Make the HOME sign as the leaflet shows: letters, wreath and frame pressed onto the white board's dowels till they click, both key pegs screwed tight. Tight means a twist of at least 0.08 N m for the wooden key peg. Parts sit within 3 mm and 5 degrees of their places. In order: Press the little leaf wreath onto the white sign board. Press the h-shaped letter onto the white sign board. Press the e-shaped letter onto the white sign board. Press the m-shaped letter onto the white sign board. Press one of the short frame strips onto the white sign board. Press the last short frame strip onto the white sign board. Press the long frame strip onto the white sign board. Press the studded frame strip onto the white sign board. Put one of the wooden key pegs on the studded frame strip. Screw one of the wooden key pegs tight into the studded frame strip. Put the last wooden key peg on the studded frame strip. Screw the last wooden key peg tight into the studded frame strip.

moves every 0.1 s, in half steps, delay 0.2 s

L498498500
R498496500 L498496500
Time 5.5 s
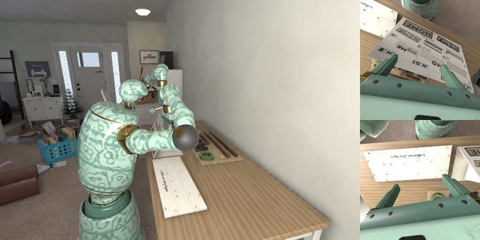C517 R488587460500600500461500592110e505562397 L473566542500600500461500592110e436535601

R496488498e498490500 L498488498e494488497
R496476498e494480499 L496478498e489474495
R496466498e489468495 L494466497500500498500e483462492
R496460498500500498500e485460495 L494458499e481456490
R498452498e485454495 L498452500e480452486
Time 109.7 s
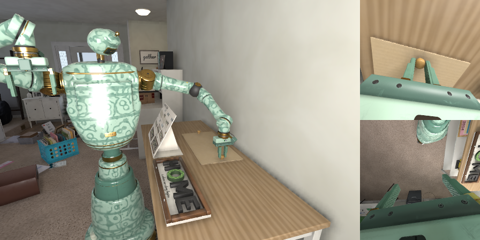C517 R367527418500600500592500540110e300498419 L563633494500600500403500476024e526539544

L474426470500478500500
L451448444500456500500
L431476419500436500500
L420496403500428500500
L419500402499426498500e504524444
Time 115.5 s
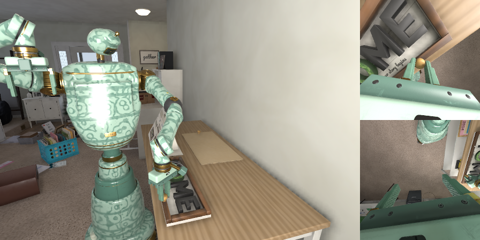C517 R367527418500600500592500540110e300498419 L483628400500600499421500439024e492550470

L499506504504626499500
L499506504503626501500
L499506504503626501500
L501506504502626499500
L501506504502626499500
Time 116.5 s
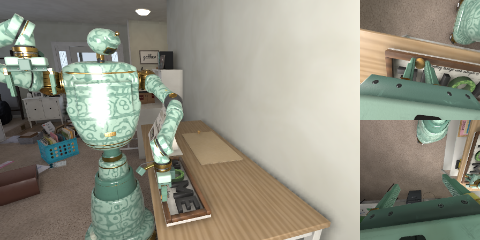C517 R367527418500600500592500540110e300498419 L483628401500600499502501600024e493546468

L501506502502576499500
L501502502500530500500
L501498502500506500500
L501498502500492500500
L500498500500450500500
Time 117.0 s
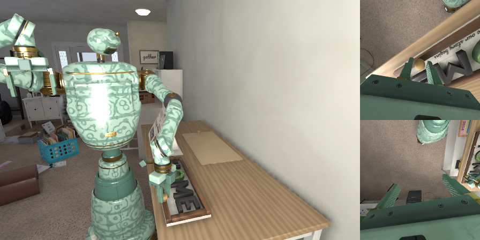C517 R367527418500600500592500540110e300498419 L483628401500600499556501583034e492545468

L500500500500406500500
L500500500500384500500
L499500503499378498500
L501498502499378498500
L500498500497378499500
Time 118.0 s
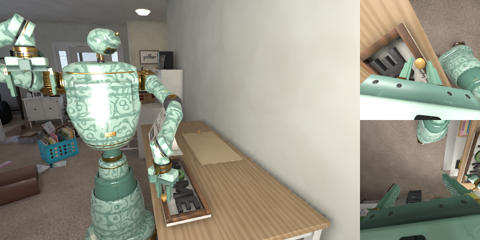C517 R367527418500600500592500540110e300498419 L483628401500600500404500529034e491548468

L501500502499378498500
L500498500499378498500
L498498501499378498500
L499500503499378498500
L501500502499378498500
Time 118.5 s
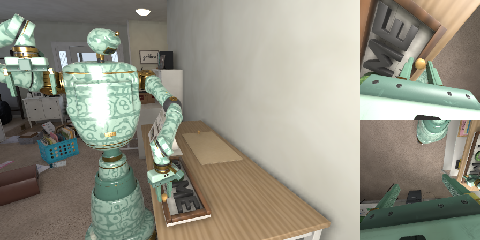C517 R367527418500600500592500540110e300497419 L483628401500600500431500428034e491551469

L500498500497378499500
L500498500497378499500
L501500502500378500500
L500500500500378500500
L500500500499378498500
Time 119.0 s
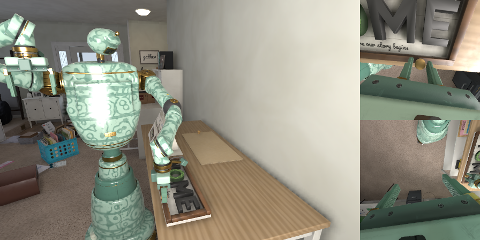C517 R367527418500600500592500540110e300497419 L483628401500600500532500405034e491553470

L499500503499386498500e496520508
L499498503497428499500
L500500500500472500500
hold
L500498500500500500500
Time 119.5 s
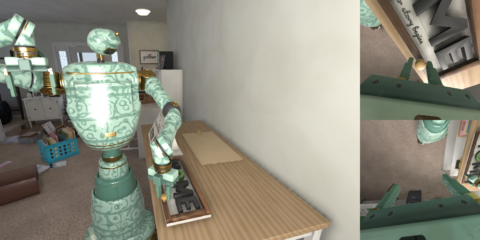C517 R367527418500600500592500540110e300498419 L483628401500600500589500454034e490557471

hold
hold
L500500500500500500485
hold
hold
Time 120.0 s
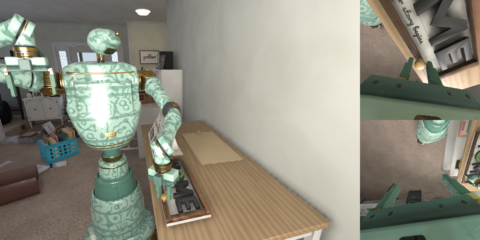C517 R367527418500600500592500540110e300498419 L483628401500600500589500454026e490557471

hold
L498498501500508500500
L498498501500550500490
L498498501501596502500
L498498501501620502500
L498498501501624502500
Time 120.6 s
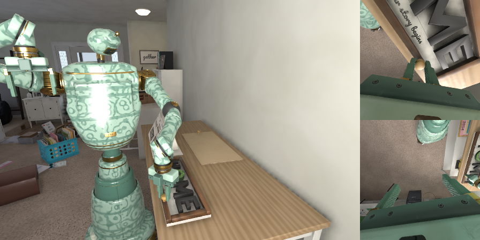C517 R367527418500600500592500540110e300498419 L483628401500600500576500435024e490555471

L498498501503626501500
L499498503503626501500
L499498503503624501500
L499498503503624501500
L499498503503624501500
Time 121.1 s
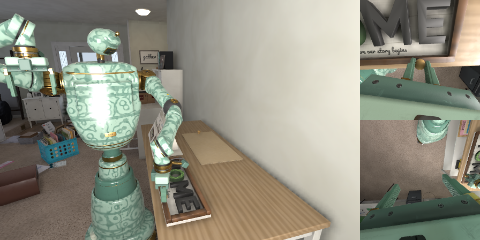C517 R367527418500600500592500540110e300498419 L483628401500600500474500403024e492552470

L499498503503626501500
L499498504503626501500
L499498504503624501500
L501498504503624501500
L501498504503626501500
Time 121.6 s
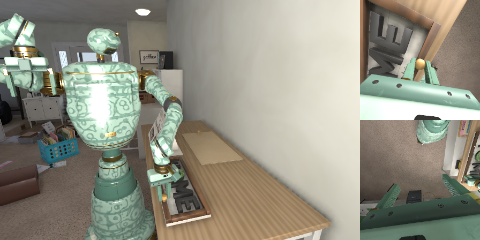C517 R367527418500600500592500540110e300498419 L483628401500600500402500481024e492549469

L501498504501626502500
L501498502501624502500
L503498503501624502500
L503498501503624501500
L503498501503624501500
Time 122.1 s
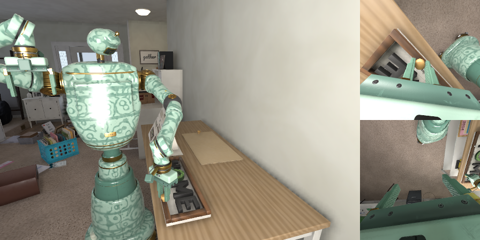C517 R367527418500600500592500540110e300498419 L483628401500600500440500580024e492546468

L503498501503624501500
L503498501501624502500
L503498501501618502510
L502498499502576499500
hold
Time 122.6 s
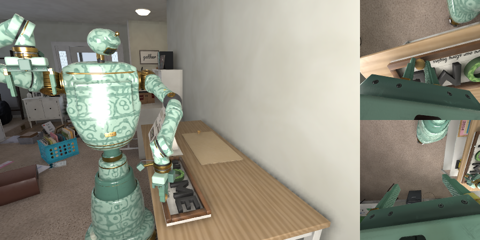C517 R367527418500600500592500540110e300498419 L483629401500600500546500589024e492544467

L498498501500504500500
L499500503500492500500
L501500502500450500500e501510504
L501500502500404500500
L500498500499380498500
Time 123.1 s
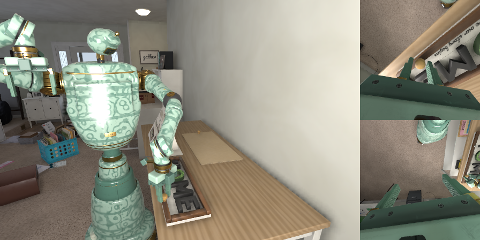C517 R367527418500600500592500540110e300498419 L483628401500600500561500579034e492545467

L500498500499376498500
L500500500499376498500
L501500502499374498500
L500498500497374499500
L501498502497374499500
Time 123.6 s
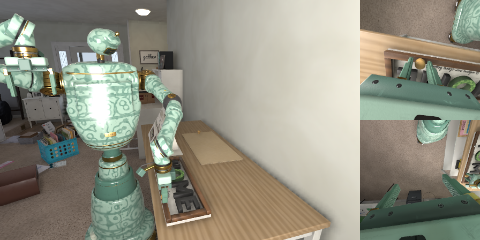C517 R367527418500600500592500540110e300498419 L483629401500600501460499592034e491547468

L501500502499376498500
L498500501499376498500
L497498499499376498500
L500498500499376498500
L501500502499376498500e498516507
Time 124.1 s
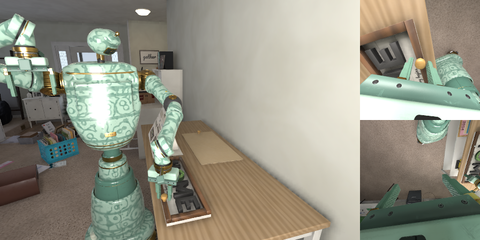C517 R367527418500600500592500540110e300498419 L483628401500600500400500503034e492549469

L499500503499374498500
L500500500499374498500
L500500500499376498500
L498498501499376498500
L500498500499376498500
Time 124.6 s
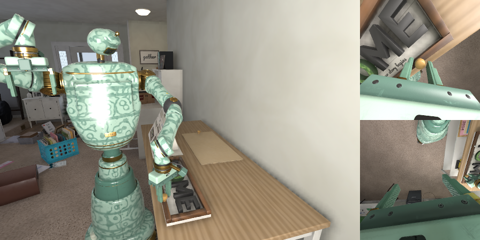C517 R367527418500600500592500540110e300498419 L483628401500600501454500411034e491552470

L501500502499374498500
L501500502499374498500
L500498500499376498500
L498500501499384498500
L500500500499426498500
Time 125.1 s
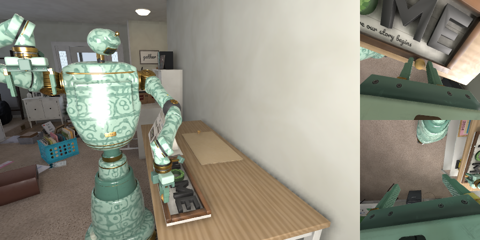C517 R367527418500600500592500540110e300498419 L483628401500600500560500420034e490555471

L501498502500470500500
L501498502
hold
L500500500498502501485
hold
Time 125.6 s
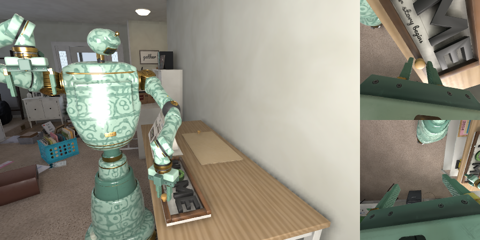C517 R367527418500600500592500540110e300498419 L483628401500600501589501454034e490556471

L501500502499500498500
hold
L500500500500508500500
L500500500501550502490
L500500500501596502500
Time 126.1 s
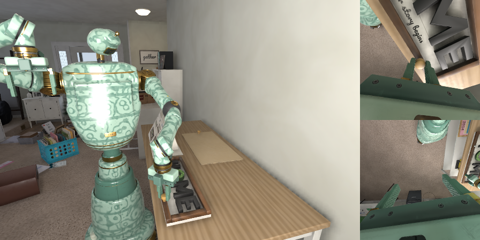C517 R367527418500600500592500540110e300498419 L483628401500600500588500453025e490556471

L501500502501620502500
L501500502501624502500
L501500502503624501500
L501500502503624501500
L500500500503626501500
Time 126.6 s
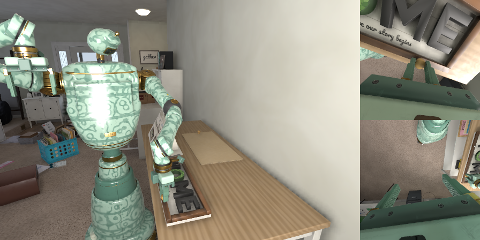C517 R367527418500600500592500540110e300498419 L483628401500600500519500402024e491553470

L500500500503626501500
L500498500501626502500
L500498500501624502500e499496498
L500498500501624502500
L500498500501626502500
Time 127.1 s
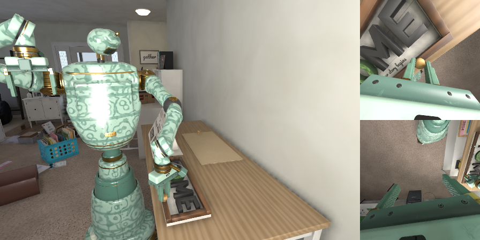C517 R367527418500600500592500540110e300498419 L483628401499600501419500441024e491550469

L500498500501626502500
L500498500501624502500
L500498500501624504500
L498498501501626504500
L498498501501626504500
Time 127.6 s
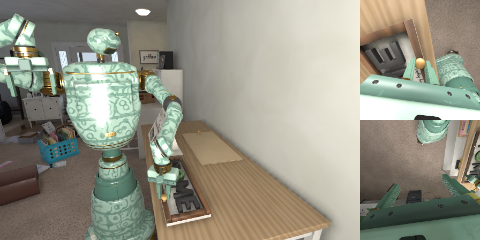C517 R367527418500600500592500540110e300498419 L483628401500600501411500546024e491548468

L498498501503624501500
L498498501503624501500
L498498501503626503500
L498498501503626503500
L499498503503616501510
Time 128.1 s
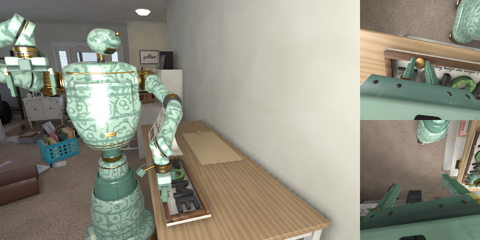C517 R367527418500600500592500540110e300498419 L483628401501600500504500600024e491545467

L499498503503574501500
hold
L500500500500504500500
L500500500500492500500
L501500502500450500500
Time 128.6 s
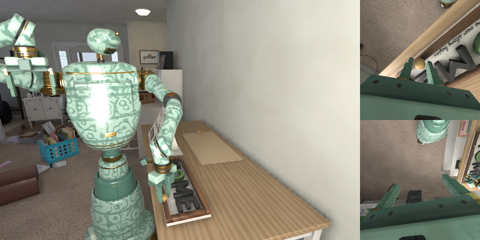C517 R367527418500600500592500540110e300498419 L483628401500600501565499576034e491544467

L501498502499404498500
L501498502499380498500
L500498500499376498500
L500500500499376498500e499514504
L498500501499376498500
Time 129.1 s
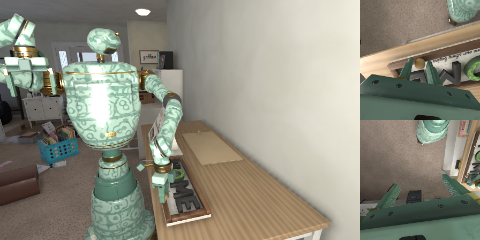C517 R367527418500600500592500540110e300498419 L483628401500600501504499600034e491545467

L499500503499374498500
L501498502499374498500
L501500502499376498500
L500500500499376498500
L500500500499376496500
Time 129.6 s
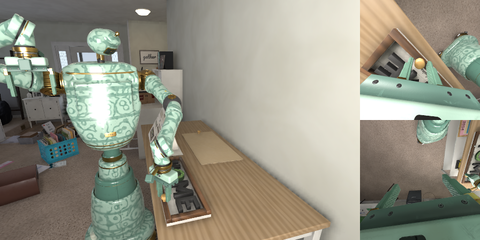C517 R367527418500600500592500540110e300498419 L483628401499600502412499547034e491548468

L500498500499376496500
L500498500499376498500
L500500500499376498500
L498500501499374498500
L498498501499376498500
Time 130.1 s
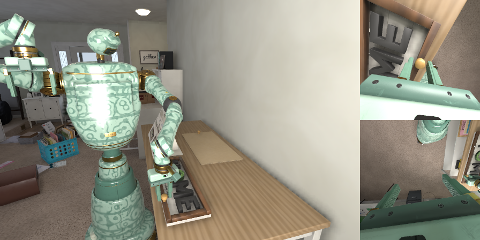C517 R367527418500600500592500540110e300498419 L483628401499600501419500441034e491550469

L501498502499376498500e499518509
L501500502499376498500
L500500500499374498500
L500500500499376498500
L500500500499376498500
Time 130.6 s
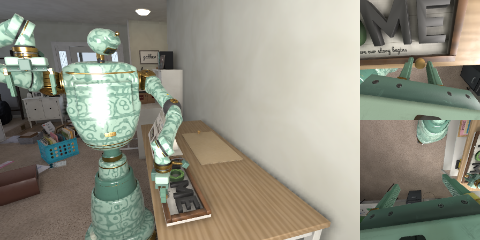C517 R367527418500600500592500540110e300498419 L483628401499600500518501402034e491554471

L501500502499384498500
L500498500499426498500
L499498503499470498500
L498498501
hold
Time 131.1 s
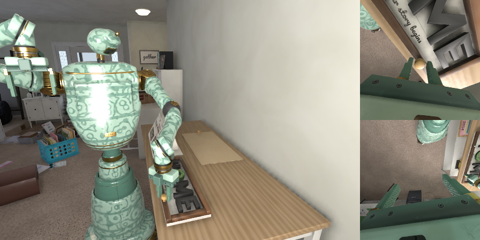C517 R367527418500600500592500540110e300498419 L483628401500600500588500452034e490556471

hold
L500500500500500500482
hold
hold
hold
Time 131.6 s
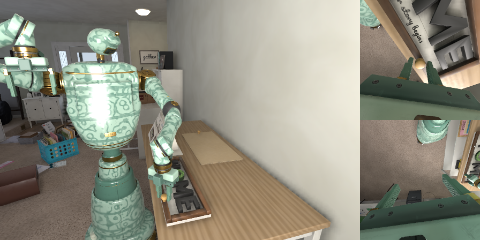C517 R367527418500600500592500540110e300498419 L483628401500600500588500453025e490556471

L501498502500508500500
L501498502501544502500
L501498502503584501500
L501498502502604499500
L501498502502608499500
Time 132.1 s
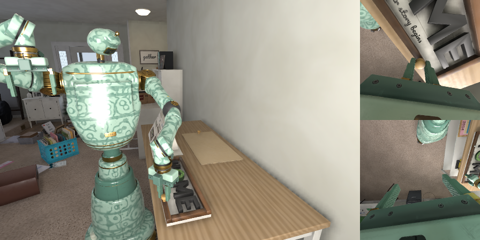C517 R367527418500600500592500540110e300498419 L483628401500600500576500436025e490555471

L501498502503608501500
L501498502503608501500
L500498500502610499500
L500498500502610499500
L500498500502610499500
